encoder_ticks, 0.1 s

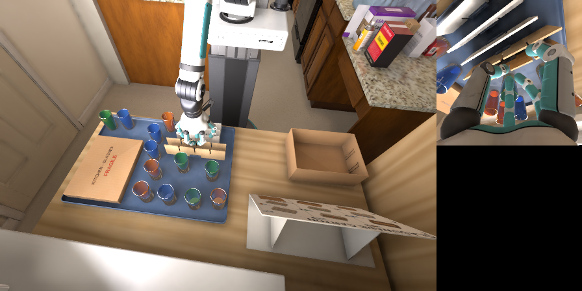R joints 11 42 110 -1 28 -18, 540 -92 917, -1 0 -100, 99 13 -1, 18, tips 0 -14 147, 55 -18 147, 11 15 147, -11 15 147, -55 -18 147. Torso joints 806. Base. Camera 986 47 1552, -56 -6 -83, -14 99 2
2171,2526,3302,2042,2367,1843,18,0,-14,147,55,-18,147,11,15,147,-11,15,147,-55,-18,147,806,0,0,2048

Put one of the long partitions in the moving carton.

2148,2544,3279,2051,2369,1927,18,0,-14,147,55,-18,147,11,14,146,-11,14,146,-55,-18,147,806,0,0,2048
